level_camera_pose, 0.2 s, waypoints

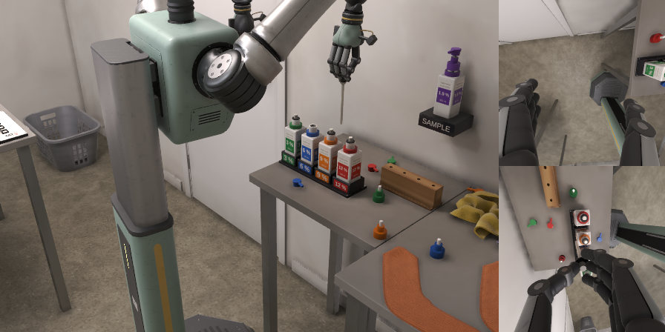R 263 523 1488, -10 99 -8, -77 -13 -63, 7, tips 0 -12 145, 23 8 145, 0 13 148, -23 6 145. L -37 563 1848, 0 100 0, 48 0 -88, 126, tips 0 76 145, 23 -74 147, 0 -74 147, -23 -74 147. Base. Camera 1720, -2 48 88, 100 3 0
R566631622490599492423487437007t500500500i500500500m500500500r500500500 L491641712500600500548500412126t500500500i500500500m500500500r500500500 B500500500

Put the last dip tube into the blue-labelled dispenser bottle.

R555631628490599492423487437000t500507498i500501500m500490497
